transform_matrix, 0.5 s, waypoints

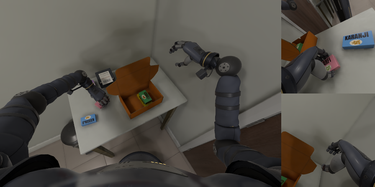R 571 -150 358, 45 43 -79, 66 44 61, 50, tips 15 15 124, 21 79 125, 4 79 125, -12 80 122, -27 82 109. L 494 288 20, -1 0 -100, 55 83 0, 47, tips 16 -14 124, 21 -76 125, 4 -76 125, -13 -76 122, -28 -89 109. Base. Head 2 57. Camera 120 2 738, 54 1 -84, 3 -100 0
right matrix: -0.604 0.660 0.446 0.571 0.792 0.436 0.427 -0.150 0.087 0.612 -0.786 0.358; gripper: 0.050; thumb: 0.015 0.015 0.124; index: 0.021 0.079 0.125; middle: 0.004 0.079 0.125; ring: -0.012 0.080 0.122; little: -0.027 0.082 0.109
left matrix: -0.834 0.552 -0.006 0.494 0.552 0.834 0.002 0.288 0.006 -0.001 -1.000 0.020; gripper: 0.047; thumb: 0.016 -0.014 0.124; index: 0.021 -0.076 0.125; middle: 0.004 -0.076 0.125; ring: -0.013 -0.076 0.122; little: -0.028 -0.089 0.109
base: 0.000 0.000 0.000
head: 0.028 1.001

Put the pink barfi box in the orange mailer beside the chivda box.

right matrix: -0.604 0.660 0.447 0.571 0.792 0.436 0.427 -0.150 0.087 0.612 -0.786 0.358; thumb: 0.015 0.014 0.124; middle: 0.004 0.080 0.125
left matrix: -0.834 0.552 -0.005 0.494 0.552 0.834 0.002 0.288 0.005 -0.001 -1.000 0.058; gripper: 0.031; thumb: 0.016 -0.036 0.120; index: 0.021 -0.064 0.123; middle: 0.004 -0.068 0.123; ring: -0.012 -0.072 0.121; little: -0.028 -0.087 0.109
